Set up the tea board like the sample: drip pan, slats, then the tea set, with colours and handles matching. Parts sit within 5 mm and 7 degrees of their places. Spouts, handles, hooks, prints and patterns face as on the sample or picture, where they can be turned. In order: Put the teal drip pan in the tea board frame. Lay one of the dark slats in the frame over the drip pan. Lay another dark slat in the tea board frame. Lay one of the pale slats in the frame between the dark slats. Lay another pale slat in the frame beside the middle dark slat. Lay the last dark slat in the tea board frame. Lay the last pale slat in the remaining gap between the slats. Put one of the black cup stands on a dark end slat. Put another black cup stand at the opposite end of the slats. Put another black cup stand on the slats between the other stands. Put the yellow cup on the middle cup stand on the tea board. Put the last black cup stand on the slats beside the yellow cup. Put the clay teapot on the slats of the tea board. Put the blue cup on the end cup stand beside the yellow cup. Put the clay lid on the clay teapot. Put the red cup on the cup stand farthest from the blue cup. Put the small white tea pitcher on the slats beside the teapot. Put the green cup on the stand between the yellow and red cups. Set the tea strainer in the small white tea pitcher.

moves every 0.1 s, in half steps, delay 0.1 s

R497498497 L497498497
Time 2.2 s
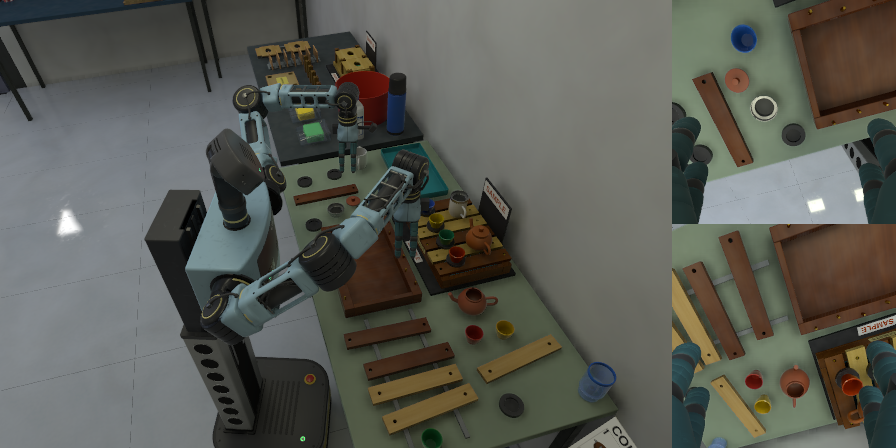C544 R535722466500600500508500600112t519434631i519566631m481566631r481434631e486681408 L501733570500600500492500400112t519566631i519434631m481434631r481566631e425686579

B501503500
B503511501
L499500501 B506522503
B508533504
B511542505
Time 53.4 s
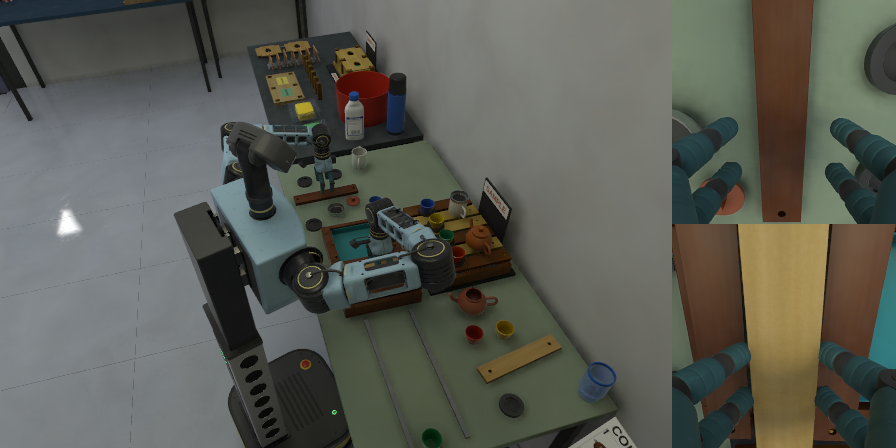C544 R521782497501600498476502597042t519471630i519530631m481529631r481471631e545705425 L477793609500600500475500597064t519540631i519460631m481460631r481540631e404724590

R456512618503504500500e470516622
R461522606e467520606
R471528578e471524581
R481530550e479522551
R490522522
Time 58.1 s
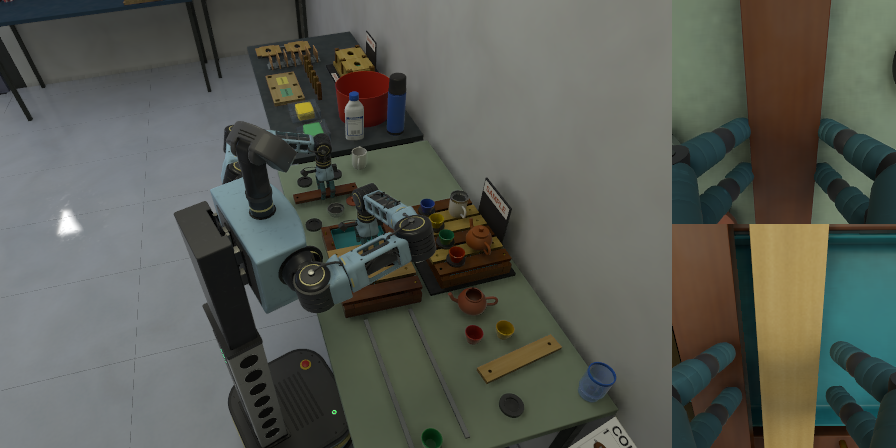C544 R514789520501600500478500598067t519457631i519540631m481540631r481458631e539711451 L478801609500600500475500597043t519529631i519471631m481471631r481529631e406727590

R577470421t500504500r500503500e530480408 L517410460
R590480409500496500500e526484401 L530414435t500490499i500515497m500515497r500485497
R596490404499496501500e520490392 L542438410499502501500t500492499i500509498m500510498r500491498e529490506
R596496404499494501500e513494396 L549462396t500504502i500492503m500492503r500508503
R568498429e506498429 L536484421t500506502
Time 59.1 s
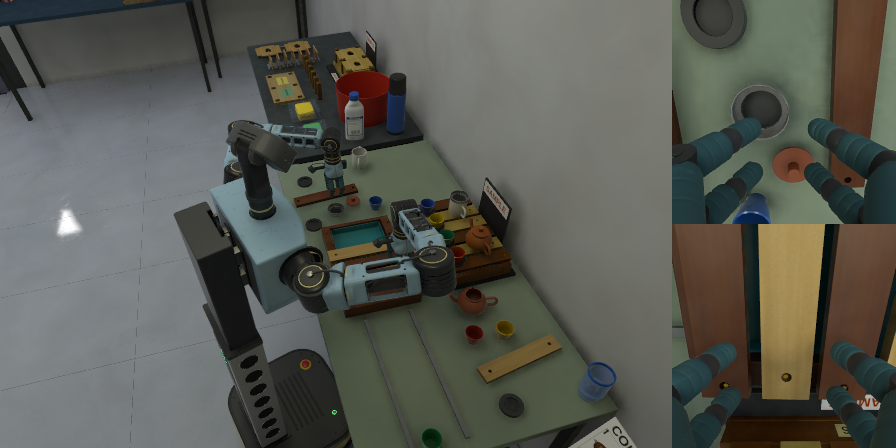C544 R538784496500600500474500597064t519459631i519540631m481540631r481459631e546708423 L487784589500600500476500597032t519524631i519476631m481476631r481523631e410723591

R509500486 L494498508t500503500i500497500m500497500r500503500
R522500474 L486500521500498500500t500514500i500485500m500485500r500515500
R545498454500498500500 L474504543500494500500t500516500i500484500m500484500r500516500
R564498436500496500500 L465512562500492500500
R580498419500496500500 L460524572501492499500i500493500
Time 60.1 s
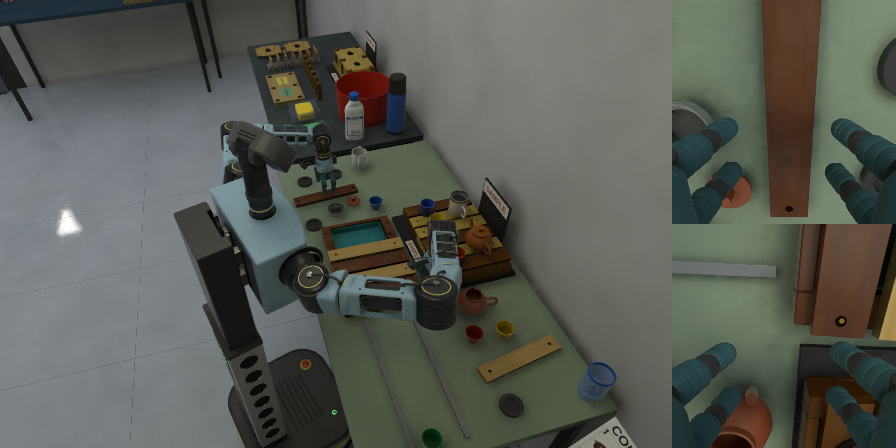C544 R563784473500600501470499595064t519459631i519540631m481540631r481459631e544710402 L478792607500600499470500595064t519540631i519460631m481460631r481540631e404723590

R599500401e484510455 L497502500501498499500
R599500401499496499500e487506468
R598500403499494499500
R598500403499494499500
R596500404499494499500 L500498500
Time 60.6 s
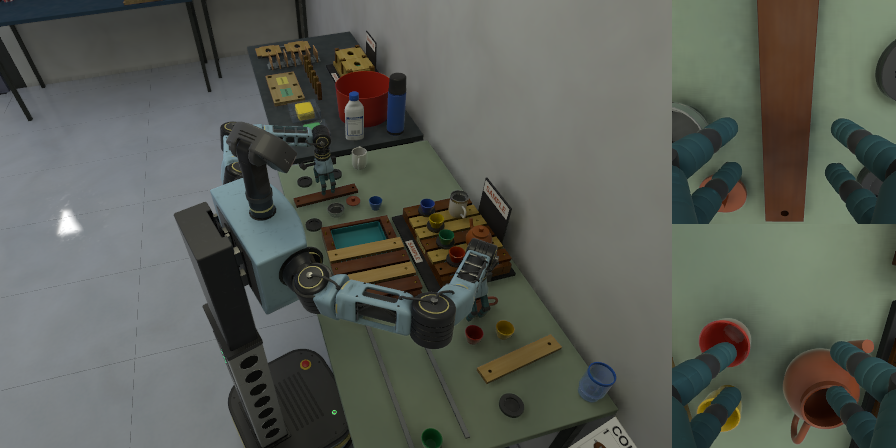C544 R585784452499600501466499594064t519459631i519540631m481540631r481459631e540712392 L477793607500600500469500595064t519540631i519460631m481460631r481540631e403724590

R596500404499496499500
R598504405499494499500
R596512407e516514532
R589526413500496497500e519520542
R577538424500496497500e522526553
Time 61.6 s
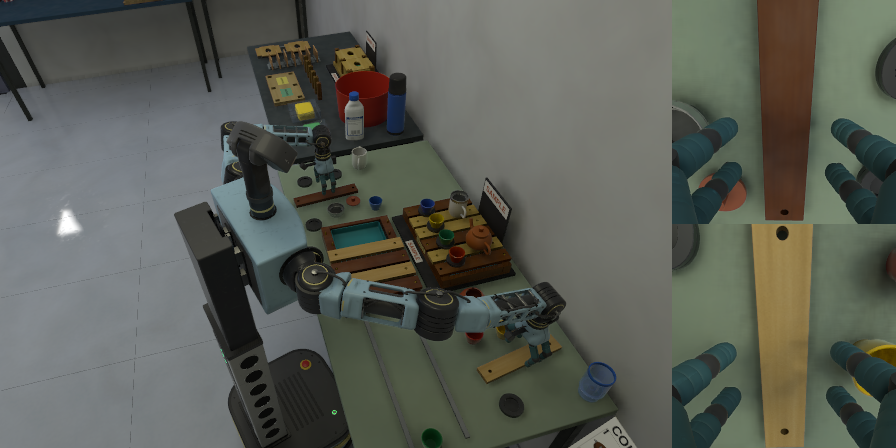C544 R616793422499600501461499592064t519459631i519540631m481540631r481459631e544720402 L478793607500600500469500595064t519540631i519460631m481460631r481540631e403723590

R497500500499500499500
hold
R497498500
hold
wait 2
R496498501 L497500500
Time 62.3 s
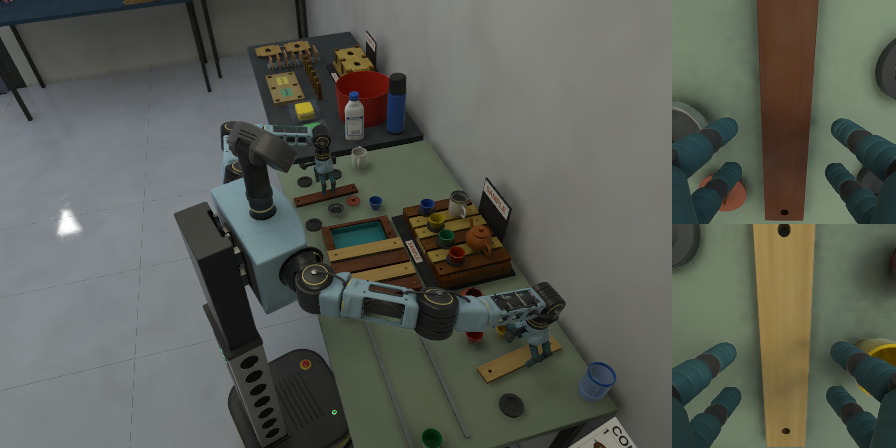C544 R616793422500600500461500592064t519459631i519540631m481540631r481459631e544720402 L477793607500600500469500595064t519540631i519460631m481460631r481540631e403723590

hold
R497498500
hold
hold
L499512499t500499500i500501500m500501500r500499500
L500526500t500495500i500507500m500507500r500493500
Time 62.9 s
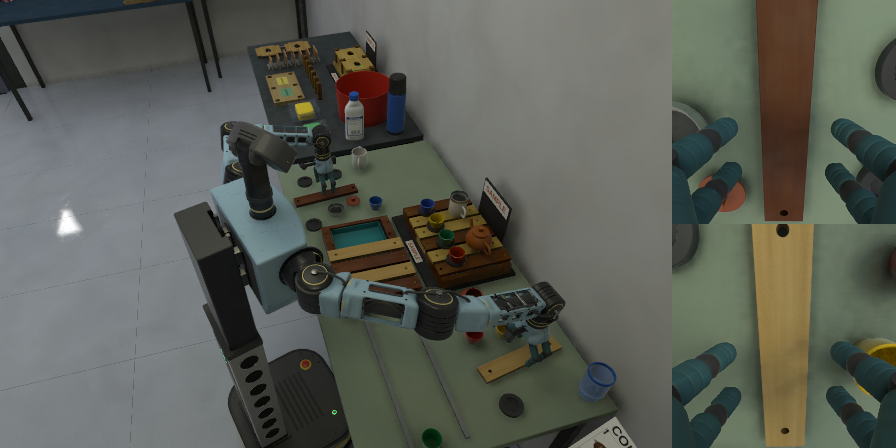C544 R616793423500600500461500592064t519459631i519540631m481540631r481459631e544720402 L477793607500600500469500595064t519540631i519460631m481460631r481540631e403723590

R497498500 L499546501t500499500i500501500m500501500r500499500
L497556500501502501500t500496500i500507500m500507500r500493500
L499552499t500501500i500498500m500498500r500502500
L499538499
L499520499t500501500i500497500m500497500
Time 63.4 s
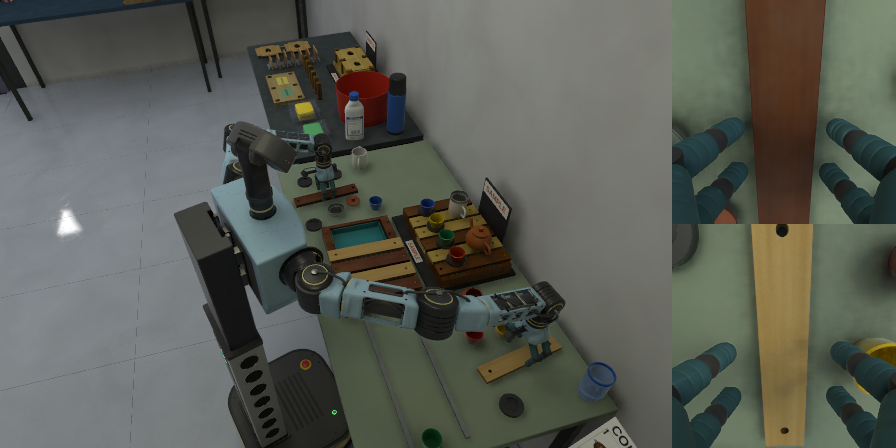C544 R616793423500600500461500592064t519459631i519540631m481540631r481459631e544720402 L477803607499600500470499595057t519537631i519464631m481464631r481535631e405726590

hold
hold
hold
L497500500t500494500i500506500m500506500r500494500
L497502500t500488500i500512500m500512500r500488500
Lt500488500i500512500m500512500r500488500
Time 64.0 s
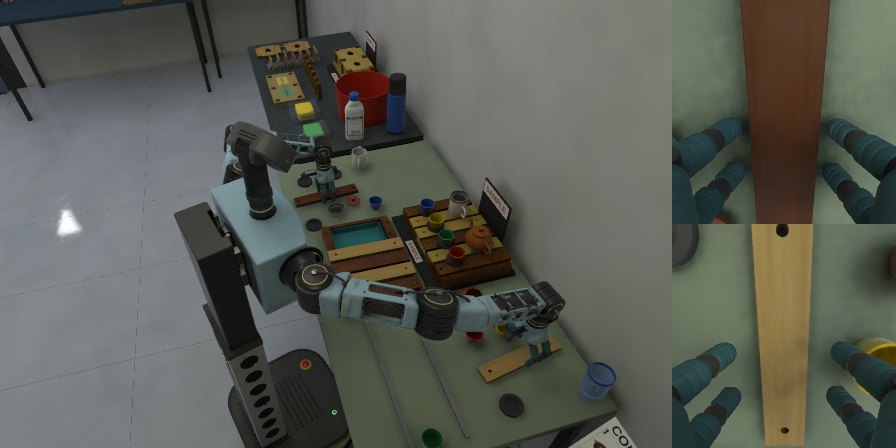C544 R616793423500600500461500592064t519459631i519540631m481540631r481459631e544720402 L477804607499600501470499595055t519535631i519464631m481464631r481536631e406727590

L499500499t500499500i500502500m500502500r500498500
Lt500497499i500506499m500506499r500494499
L500498497t500493498i500513497m500512497r500489497
L502486493t500490497i500515496m500515496r500485496
L505468485t500491498r500486497
L513444469i500514497
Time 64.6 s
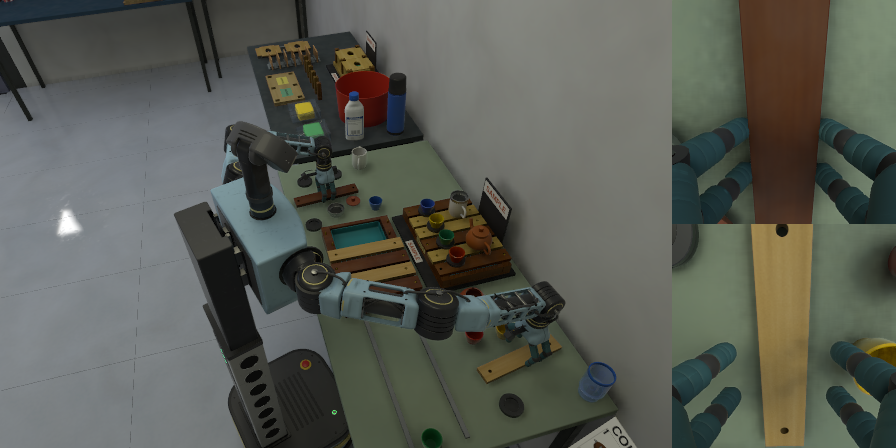C544 R616793423500600500461500592064t519459631i519540631m481540631r481459631e544720402 L478804607499600501470499595043t519529630i519470631m481471631r481529631e406727590

L521426451
L531418431499502499500
L539422413499504499500
L549438396499506501500
L553456386499508501500e561502507
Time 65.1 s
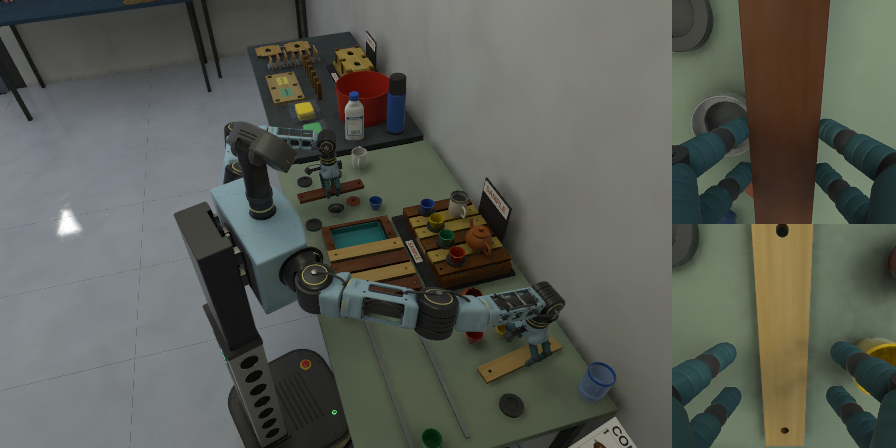C544 R616793423500600500461500592064t519459631i519540631m481540631r481459631e544720402 L484789594500600501471499596043t519529630i519470631m481471631r481529631e407724590

L558474379e571506506
L558488377500506500500e581510502
L557496375499506499500e591516496
L556502378499506499500e592516491
L553506384499506499500
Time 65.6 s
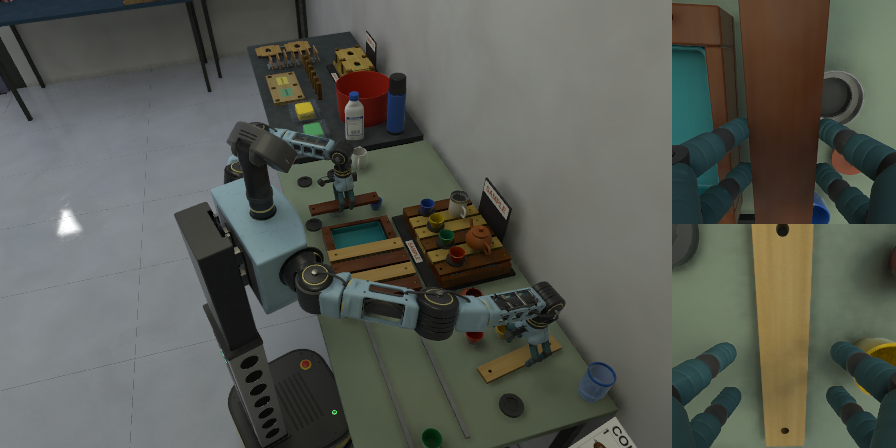C544 R616793423500600500461500592064t519459631i519540631m481540631r481459631e544720402 L497784569500600501476499597043t519529630i519470631m481471631r481529631e421726591

L547512395499506499500
L535516419
L524518446
L511512471
hold
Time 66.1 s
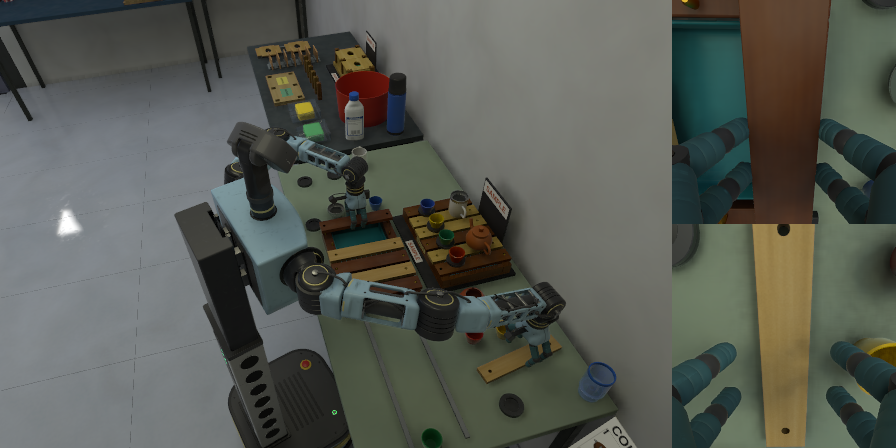C544 R616793423500600500461500592064t519459631i519540631m481540631r481459631e544720402 L506788550500600501478499598043t519529630i519470631m481471631r481529631e438730588

hold
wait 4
L497500503
hold
hold
hold
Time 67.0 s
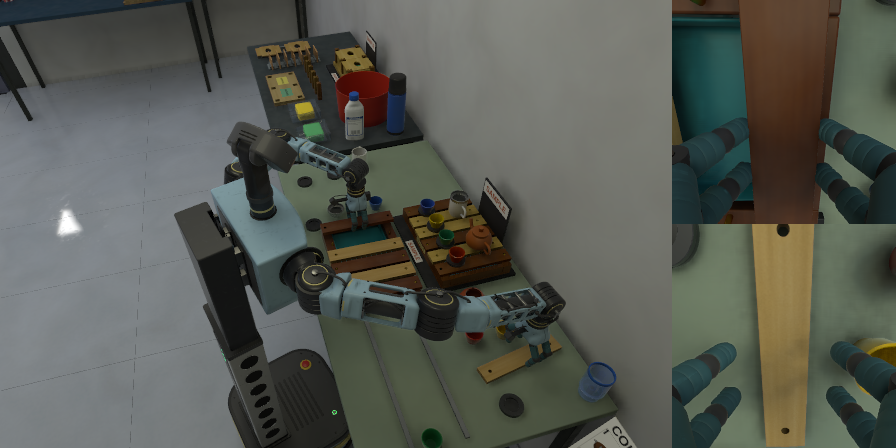C544 R616793423500600500461500592064t519459631i519540631m481540631r481459631e544720402 L506788550500600500478500598043t519529630i519470631m481471631r481529631e439730588

hold
L497502500
L497506500499502501500
L497510500
L497510500
L497512500
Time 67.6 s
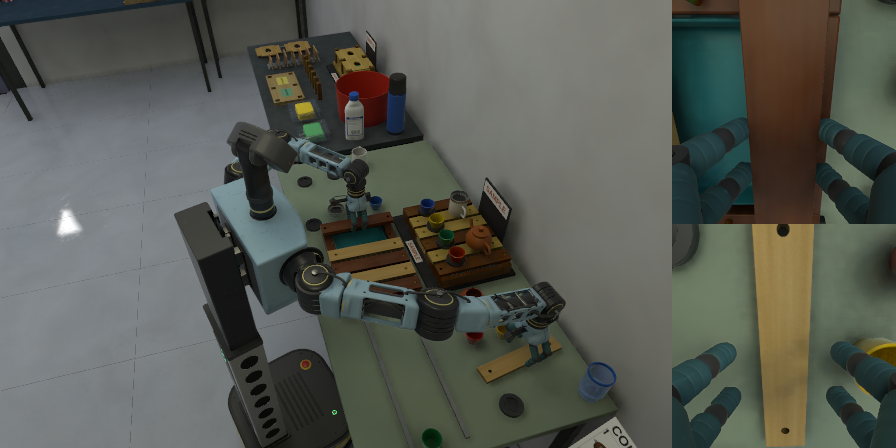C544 R616793423500600500461500592064t519459631i519540631m481540631r481459631e544720402 L506789550500600500479500598043t519529630i519470631m481471631r481529631e439731587

L497512500
L497512500
L497510500
L497510500
L499510501
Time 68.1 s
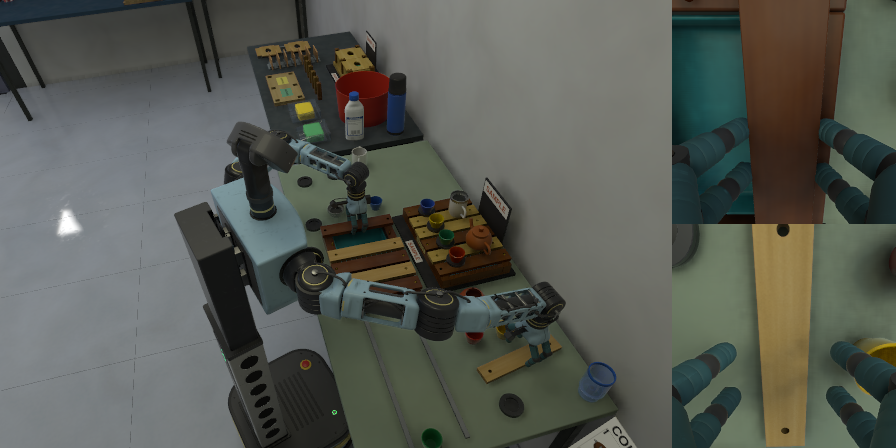C544 R616793423500600500461500592064t519459631i519540631m481540631r481459631e544720402 L506792550499600500479500598043t519529630i519470631m481471631r481529631e439732587

hold
hold
L499500499
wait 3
R497512500t500503500i500496500m500496500r500504500
R494526500t500507500i500490500m500490500r500510500
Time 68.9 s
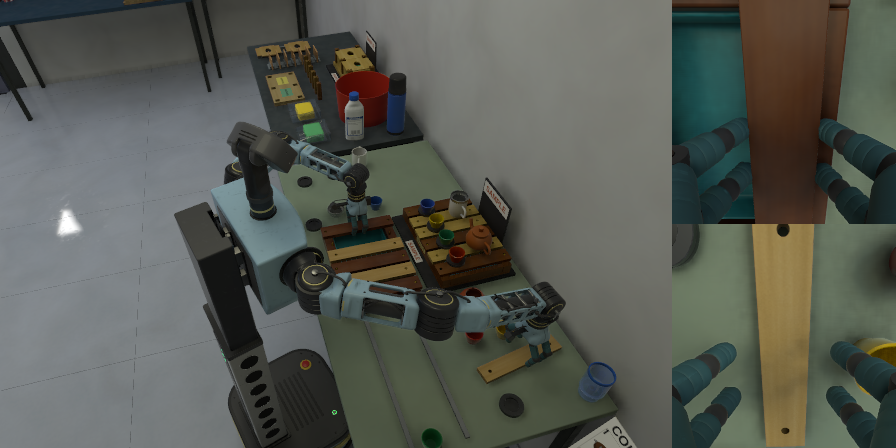C544 R616793423500600500461500592064t519459631i519540631m481540631r481459631e544720402 L506793549499600500479500598043t519529630i519470631m481471631r481529631e439732587

R494542500t500503500i500496500m500496500r500504500
R496548501t500500501i500501500m500501500r500499500
R496544501r500497500
R496536501
R497520500
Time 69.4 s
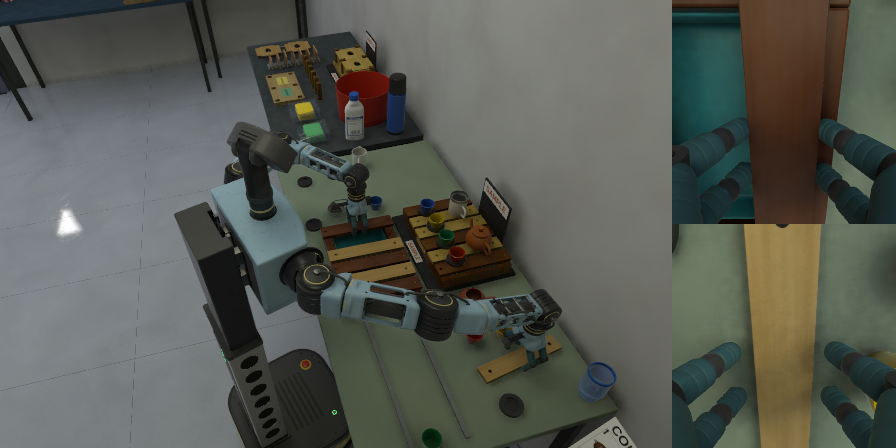C544 R616801423500600500461500592058t519462631i519537631m481536631r481463631e544724405 L506793549500600500479500598043t519529630i519470631m481471631r481529631e439732587

hold
hold
hold
R497500500t500505499i500494500m500494500r500506500 L497500500t500494499i500511498m500510498r500490498
Rt500511499i500488500m500488500r500512500 L497502500t500498500i500504500m500503500r500497500
R496500501t500512500i500488500m500488500r500512500 Lt500501500i500499500m500499500r500501500
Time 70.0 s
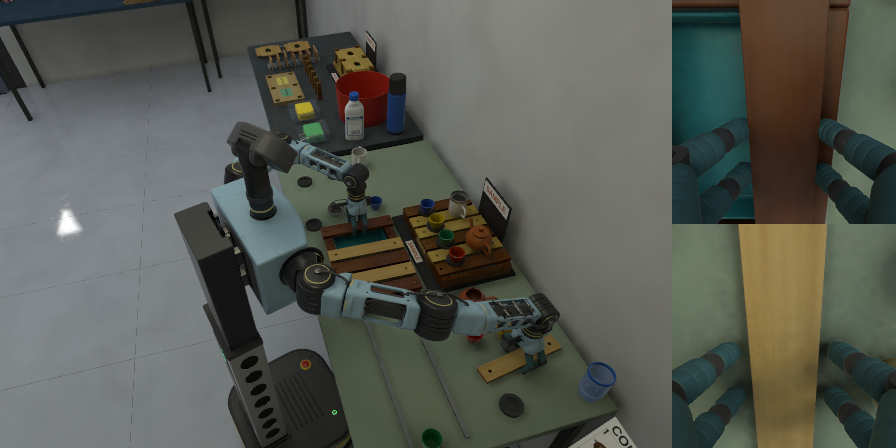C544 R616804423500600500461500592058t519463631i519537631m481537631r481463631e545726406 L506793549500600500479500598043t519529630i519470631m481471631r481529631e439732587

Rt500502500i500497500m500497500r500503500 Lt500503500i500497500m500497500r500503500
Rt500503499i500494498m500494498r500506498 Lt500505500i500495500m500495500r500505500
R497496500t500507498i500487497m500487497r500512497 L499496501t500510500i500491500m500490500r500510500
R497484500t500509498i500485497m500485497r500515497 L497486503t500508500m500492500r500511500
R496464501m500486497r500514497 L495470507i500495500m500495500
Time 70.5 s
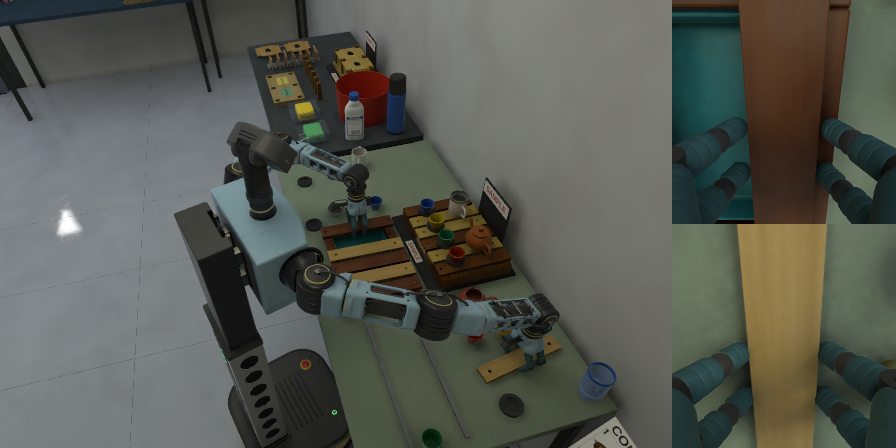C544 R616804423500600500461500592043t519470631i519530631m481530631r481470631e545726406 L506793549499600500479500598053t519535631i519465631m481465631r481533631e439732587

R491436502i500487497 L492454527r500503500
R484410506 L485444552500502500500r500499500
R464398520 L479456584500506500500
R439402534500502500500e476440438 L474474608500510500500
R414426551 L472490623501514499500
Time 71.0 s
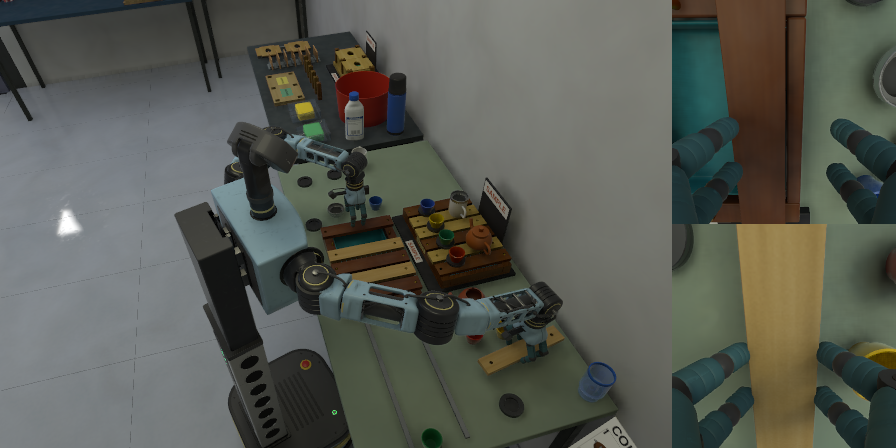C544 R614791424500600500461500592043t519470631i519529631m481529631r481470631e543719399 L505785557500600500481500598063t519540630i519461631m481461631r481540631e434729589

R395454563499504501500 L469496629501516499500
R385478570500504503500 L469500629501516499500
R382492573501504501500 L469500629501516501500
R381498571501504501500 L470500627501516501500
R382498573501504501500 L470498627503518500500
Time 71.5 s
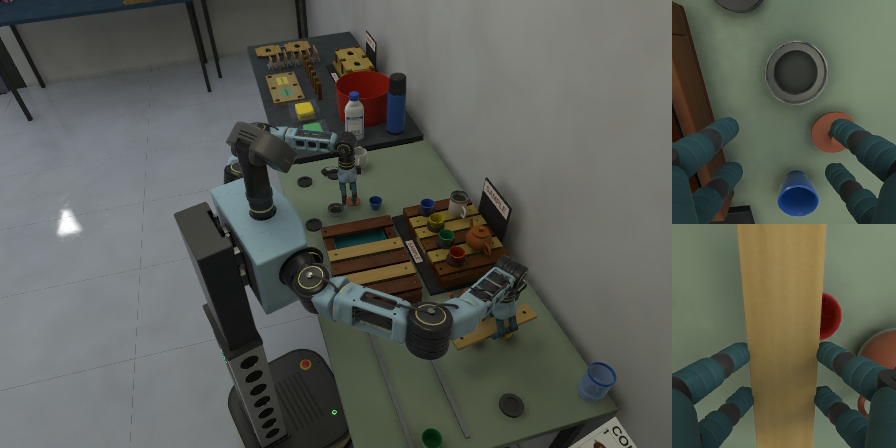C544 R594781436501600499463501593043t519470631i519529631m481529631r481470631e537712386 L499784584500600499492501600063t519540630i519461631m481461631r481540631e422726591

R381498574500506503500e497492497 L470498630501518499500
R382498575e504490507 L470500630501518499500
R385500578503504503500e509490516 L470500630503516500500
R387500581503504503500e517490530 L470500627503516500500
R389500583501506501500 L472506626503516500500
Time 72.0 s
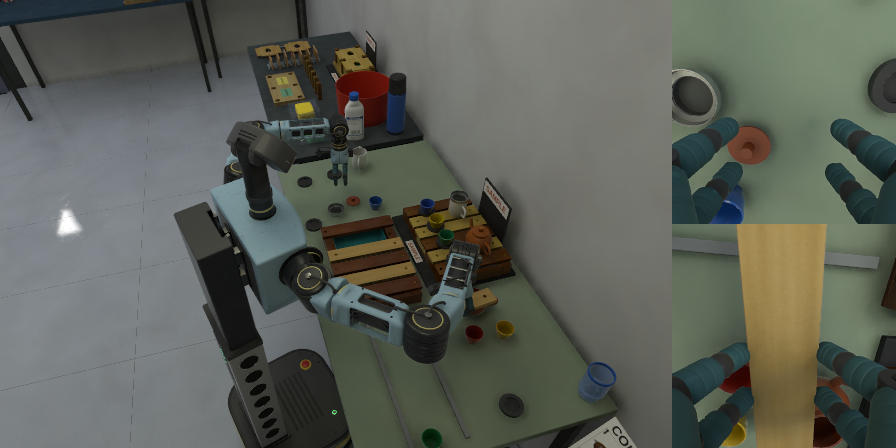C544 R569781452501600499466501594043t519470631i519529631m481529631r481470631e536711385 L492784612500600499505501600063t519540630i519461631m481461631r481540631e418725591

R393500587500506503500 L473516622503518500500
R397500592 L475532609503516500500
R401500596503504503500e533486586 L480546591504512499500
R404500599501504501500e532486601 L486550562504508499500
R408500603501506501500e528484610 L491542535
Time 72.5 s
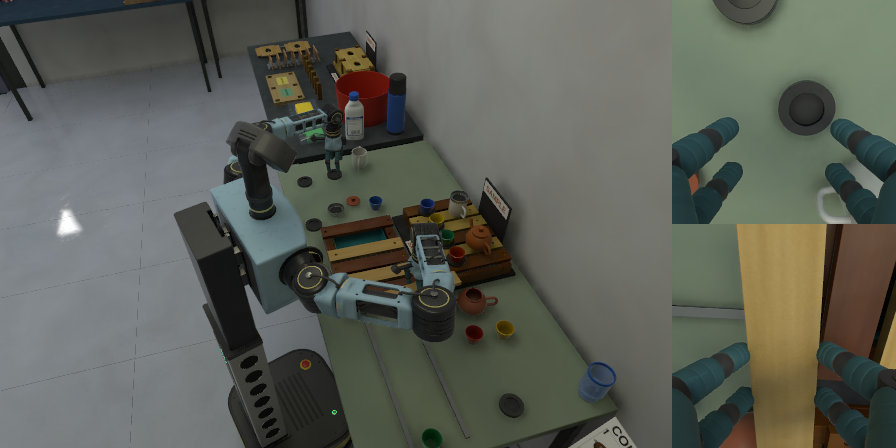C544 R547781471501600499470501595043t519470631i519529631m481529631r481470631e542709397 L487789637500600498516502599063t519540630i519461631m481461631r481540631e426726591

R413500606 L495526515503502500500
R420500611503504503500
R424500615503504503500
R430500619501506501500e494502633
R432500622e483504635
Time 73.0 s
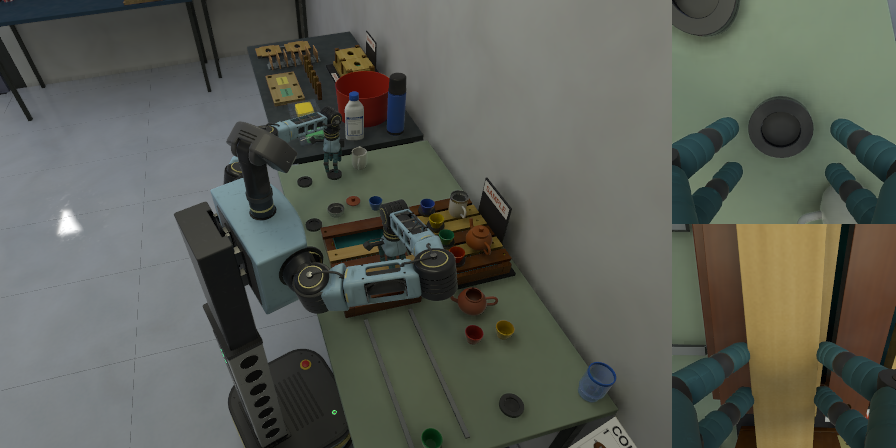C544 R530781494500600499473501596043t519470631i519529631m481529631r481470631e546707422 L486795642500600500518500598063t519540630i519461631m481461631r481540631e429729590

R435500622503506500500e471504632
R436500623
R438504622504504502500
R441512613
R449522601503504500500
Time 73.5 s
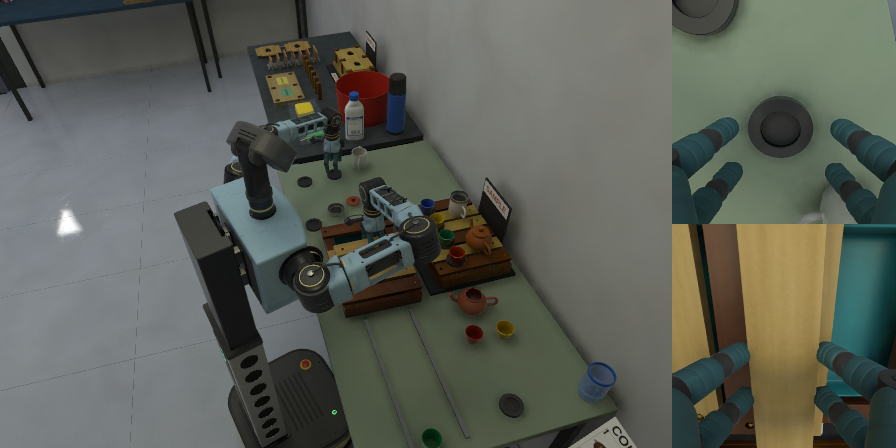C544 R517782520500600499477501597043t519470631i519529631m481529631r481470631e540708450 L486795642500600500518500598063t519540630i519461631m481461631r481540631e429728590

R461528573
R472530547
R485520522
R493512507
hold
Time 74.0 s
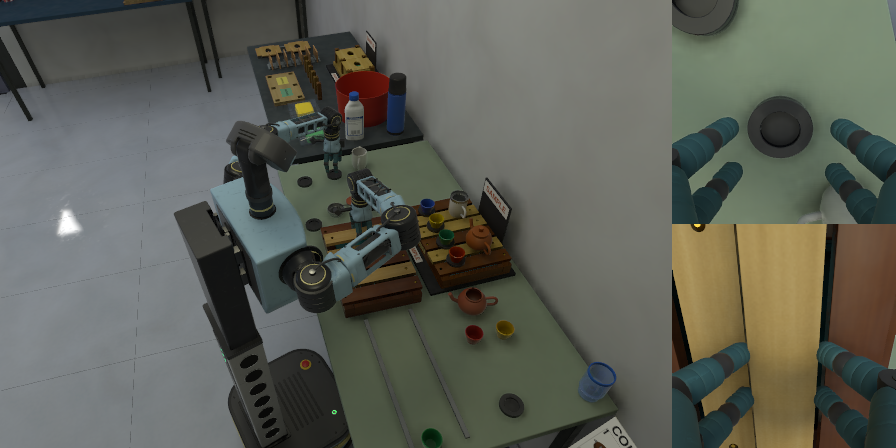C544 R509787535500600499479501598043t519470631i519529631m481529631r481470631e531714464 L486795642500600500518500598063t519540630i519461631m481461631r481540631e429728590

R499500499
hold
hold
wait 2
R500500494 L500496492
hold
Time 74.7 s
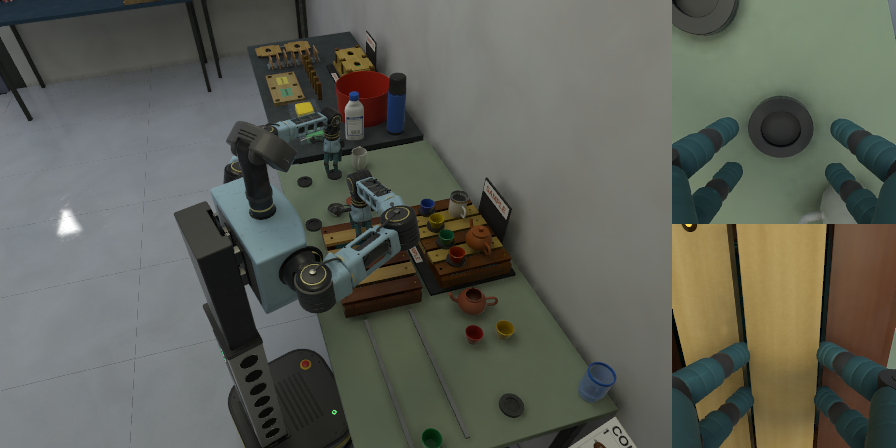C544 R509787536500600500479500598043t519470631i519529631m481529631r481470631e531714464 L486795642500600500518500598063t519540630i519461631m481461631r481540631e429728590

hold
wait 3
R500502497
R503508497501500501500e499498501
R503512497e497502506
R500512497
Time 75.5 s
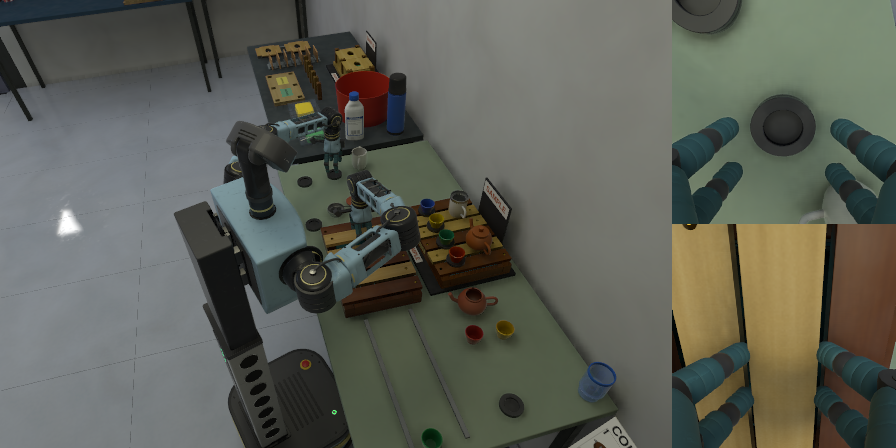C544 R509788535500600500479500598043t519470631i519529631m481529631r481470631e531714464 L486794641500600500518500598063t519540630i519461631m481461631r481540631e429728590

R499510496
R499510496
hold
hold
hold
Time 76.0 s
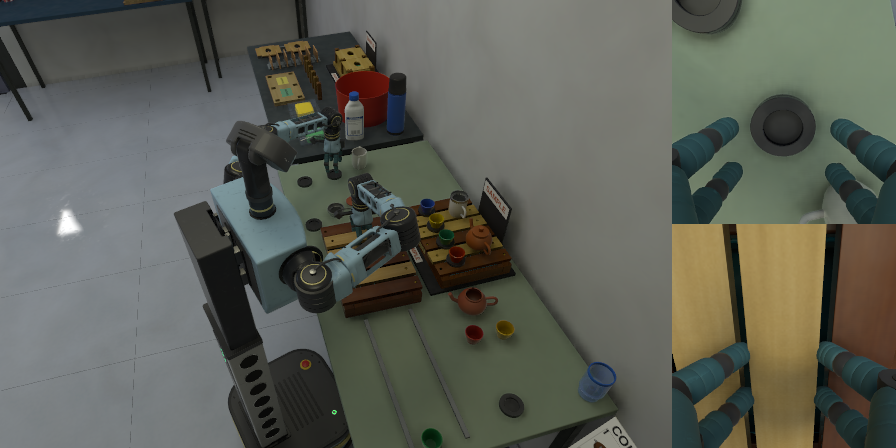C544 R509791535500600500479500598042t519470631i519529631m481529631r481471631e531715464 L486794641500600500518500598063t519540630i519461631m481461631r481540631e429728590

L499506496500508500500
L499518496500514500500
L499536496500520500500
L499546496503520500500
L499544496503514500500
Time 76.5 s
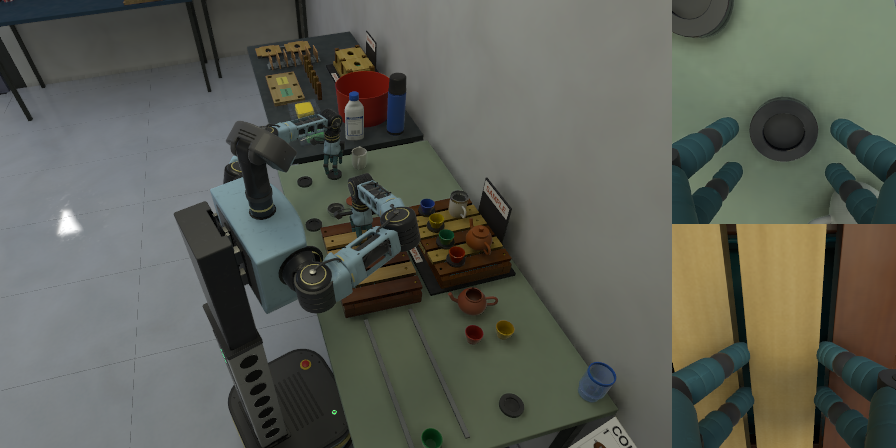C544 R509791535500600500479500598042t519470631i519529631m481529631r481471631e531715464 L486797641500600500525500597063t519540630i519461631m481461631r481540631e430729590

L497532497
L497518497500502500500
hold
hold
hold
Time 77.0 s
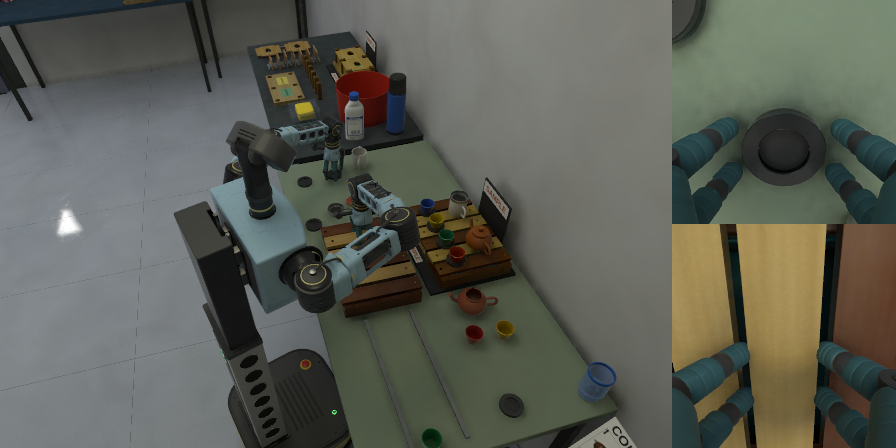C544 R509791535500600500479500598042t519470631i519529631m481529631r481471631e531715464 L486804641500600500531500595063t519540630i519461631m481461631r481540631e431732589

hold
Rt500504499i500494499m500493499r500507499 Lt500488500i500512500m500512500r500488500
Rt500501500i500501500m500501500r500501500 L499498496
Rt500498500i500502500m500502500r500498500 Lt500488500i500511500m500511500r500488500
Rt500495500i500504500m500504500r500495500 Lt500499500i500503499m500504499r500496500
R499498499t500490500i500509500m500509500r500490500
R500496497t500488500i500511500m500511500r500488500 Li500502499m500504499
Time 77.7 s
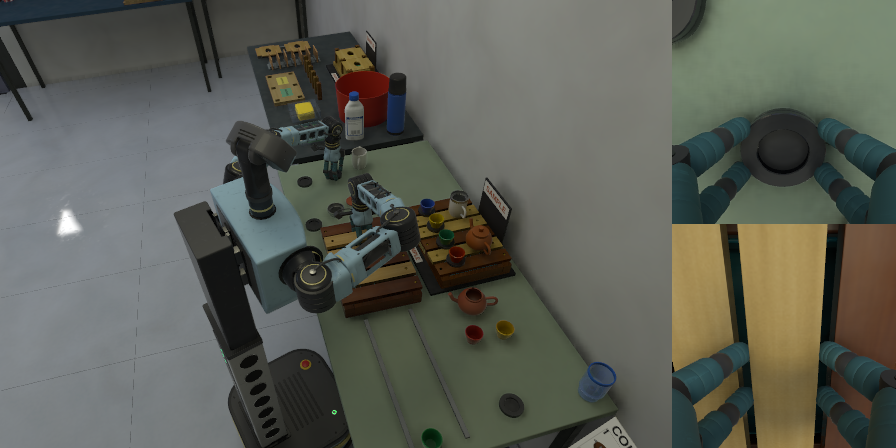C544 R509791535500600500479500598046t519469630i519531631m481531631r481470631e531715464 L486804641500600500531500595046t519531631i519469631m481467632r481531631e431732589

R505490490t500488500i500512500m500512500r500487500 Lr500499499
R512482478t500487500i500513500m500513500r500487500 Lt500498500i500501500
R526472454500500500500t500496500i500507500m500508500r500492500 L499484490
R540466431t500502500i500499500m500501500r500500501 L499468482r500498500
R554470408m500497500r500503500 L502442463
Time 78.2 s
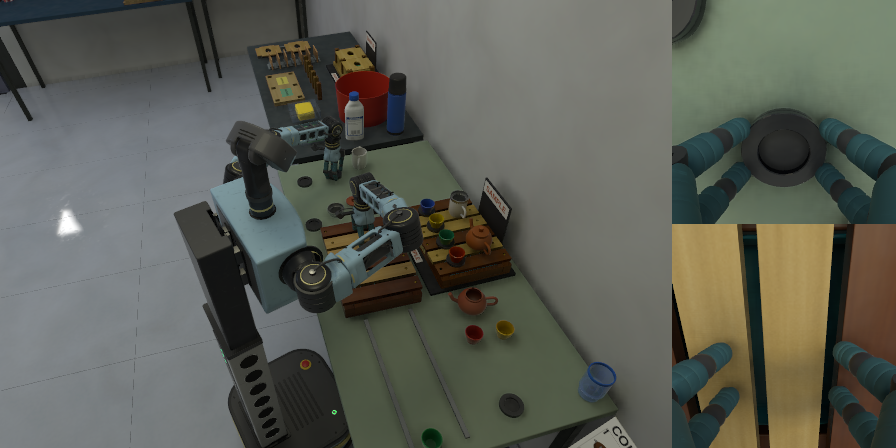C544 R511788532500600500479500598070t519456630i519543631m481543631r481457631e534713461 L486804641500600500531500595047t519532631i519469631m481468631r481531631e431732589

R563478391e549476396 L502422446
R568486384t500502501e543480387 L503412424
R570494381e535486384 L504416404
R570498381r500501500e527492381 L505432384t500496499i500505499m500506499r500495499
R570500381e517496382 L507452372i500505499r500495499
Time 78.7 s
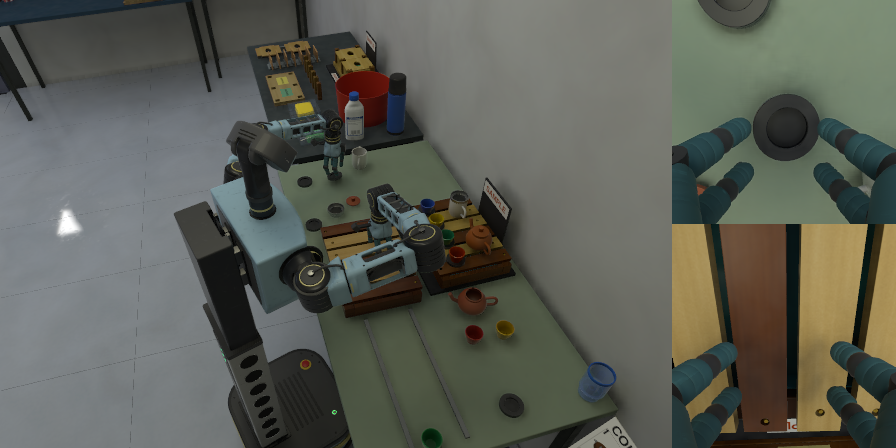C544 R525784511500600501479499598064t519460631i519540631m481540631r481460631e544709439 L487789629500600501531499595045t519531631i519470631m481470631r481530631e420726591

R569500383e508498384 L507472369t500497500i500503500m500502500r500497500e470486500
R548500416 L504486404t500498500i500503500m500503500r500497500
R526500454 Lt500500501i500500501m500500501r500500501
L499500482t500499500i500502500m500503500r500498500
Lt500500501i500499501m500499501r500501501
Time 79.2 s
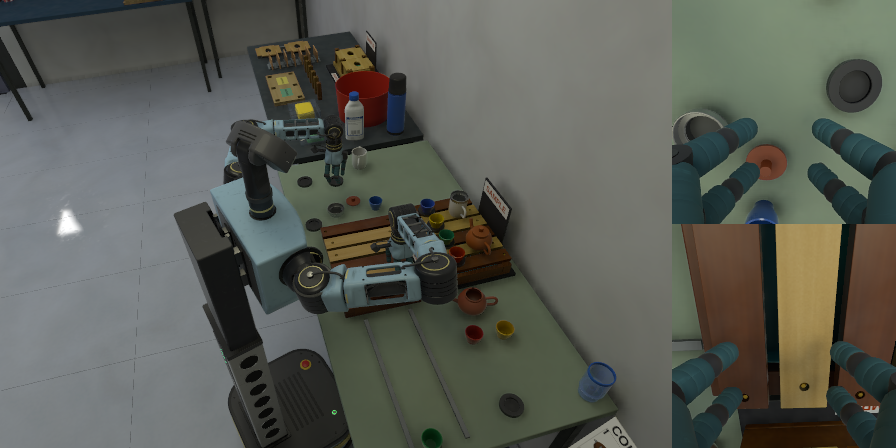C544 R537784491499600501479499598063t519461631i519540631m481540631r481460631e546708418 L488783607500600502531499595037t519527631i519474630m481474630r481526630e413723591

hold
hold
R506500483t500497499i500502500m500502500r500498500 L498500510t500502500i500497500m500497500r500503500
R517500468r500497500 L497504527t500514500i500486500m500486500r500514500
R532500443t500497500 L496514555t500515500i500485500m500484500r500516500
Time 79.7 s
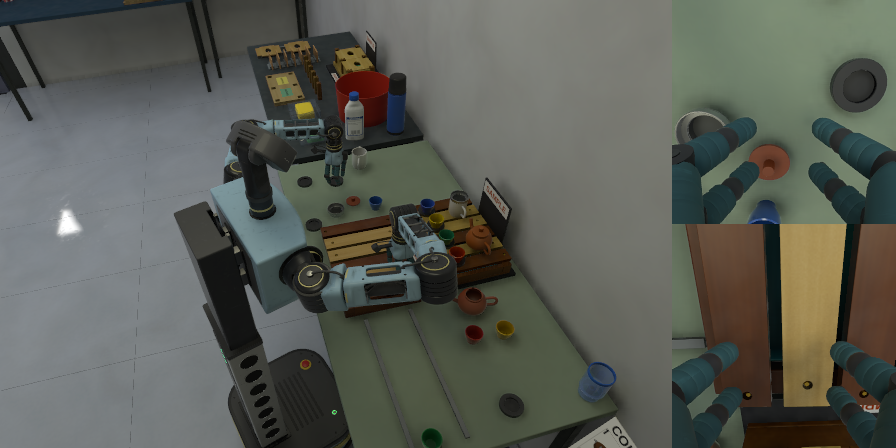C544 R537784491500600500479500598063t519460631i519540631m481540631r481460631e546708417 L488783607500600501531500595038t519527631i519473631m481473631r481527631e413723591

R546502420i500502500 L495524578i500487500r500513500
R560504399m500501500 L493536590
R567504387i500501500e471508394 L493544590
R570504381e465508399 L494542571
R569504380 L495536548
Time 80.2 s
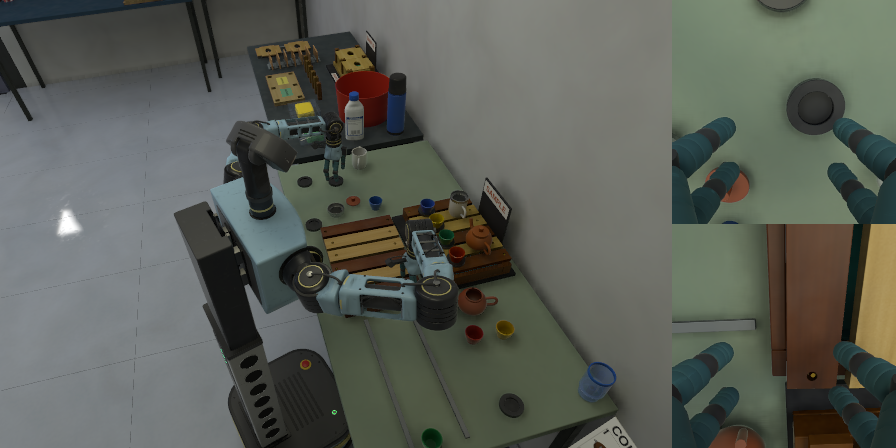C544 R548785474500600501479499598069t519457631i519542631m481542631r481458631e543710400 L488789623500600499531501595068t519542631i519458631m481458631r481542631e418726591

R571502379 L496522525
R571504379
R572504377 L499502501501500499500
R571504379
R572504377
